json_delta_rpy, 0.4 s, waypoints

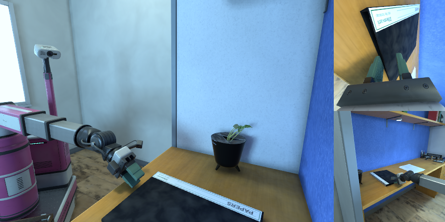R 628 737 792, 60 57 -56, 46 32 83, 33. Camera 1153 706 1128, -95 25 -20, 26 97 -1

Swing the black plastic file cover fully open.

{"arm": {"position": {"x": 1.6, "y": 6.1, "z": -15.4}, "rotation": {"roll": -1.7, "pitch": -2.6, "yaw": 2.8}}}
